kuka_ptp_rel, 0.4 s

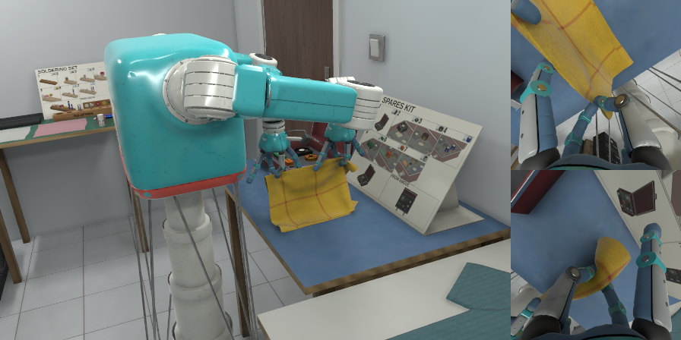R joints 76 14 -73 72 -103 80 -26, 463 27 132, 1 9 -100, 13 -99 -8, 0, tips 0 -5 123, 84 0 118, 0 7 123, -81 0 120. L joints 73 24 -83 119 -108 87 27, 268 32 131, -1 0 -100, 13 -99 0, 0, tips 0 6 120, 76 0 122, 0 -5 119, -82 0 119. Torso joints 525. Base. Camera -145 -1058 620, 29 88 -37, 94 -34 -7

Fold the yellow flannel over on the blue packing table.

R: PTP_REL {A1 -3.49, A2 -9.04, A3 -2.03, A4 -13.41, A5 -2.30, A6 -8.38, A7 -5.04}
L: PTP_REL {A1 -6.54, A2 5.50, A3 -6.40, A4 0.52, A5 -8.62, A6 -5.30, A7 -3.61}
